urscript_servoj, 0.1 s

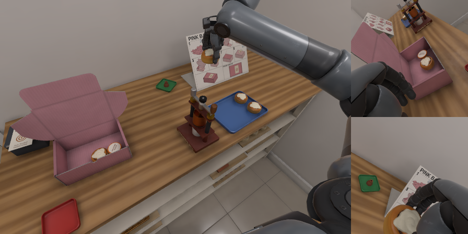R joints 54 75 -37 107 62 -78 44, 644 -316 1181, 3 -7 -100, 100 -6 4, 55, tips 17 11 124, 27 83 125, 6 82 124, -13 40 65. L joints 19 96 -16 94 129 -74 -65, 497 439 1077, 0 1 -100, -36 93 1, 32, tips 16 -22 123, 26 -71 124, 6 -70 125, -15 -71 121. Torso joints 713. Base. Head -17 47. Camera 126 -23 1467, 65 -19 -73, -29 -96 0
servoj([0.9488, 1.3096, -0.6465, 1.8634, 1.0742, -1.3681, 0.7613]) # right
rq_move(109) # right
set_thumb([0.017, 0.011, 0.124]) # right
set_index([0.027, 0.083, 0.125]) # right
set_middle([0.006, 0.082, 0.124]) # right
set_ring([-0.013, 0.040, 0.065]) # right
servoj([0.3353, 1.6777, -0.2850, 1.6427, 2.2590, -1.2967, -1.1386]) # left
rq_move(171) # left
set_thumb([0.016, -0.022, 0.123]) # left
set_index([0.026, -0.071, 0.124]) # left
set_middle([0.006, -0.070, 0.125]) # left
set_ring([-0.015, -0.071, 0.121]) # left
set_torso([0.713])
set_base([0.000, 0.000, 0.0000])
set_head([-0.2902, 0.8240])

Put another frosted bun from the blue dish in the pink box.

servoj([0.9903, 1.2512, -0.6508, 1.9225, 1.0853, -1.3998, 0.7524]) # right
rq_move(113) # right
set_thumb([0.017, 0.013, 0.124]) # right
rq_move(172) # left
set_index([0.025, -0.070, 0.124]) # left
set_middle([0.006, -0.070, 0.124]) # left
set_base([0.000, 0.000, -0.0001])
set_head([-0.2885, 0.8243])
